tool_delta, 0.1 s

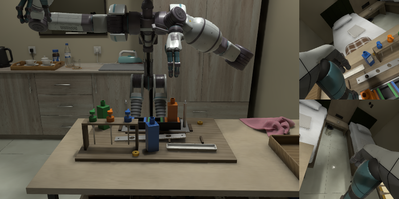R -531 13 1274, 0 100 0, -44 0 -90, 119, tips 21 -14 152, 30 130 154, 6 130 155. L 98 234 1125, 0 100 0, -2 0 100, 68, tips 21 -14 154, 30 -102 155, 6 -102 155. Base. Camera 535, 0 31 95, 100 0 0

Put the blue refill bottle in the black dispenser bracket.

R500501501500500500500t500500500m500500500 L524450491500500492501t500500500i500501500m500500500 B500500500
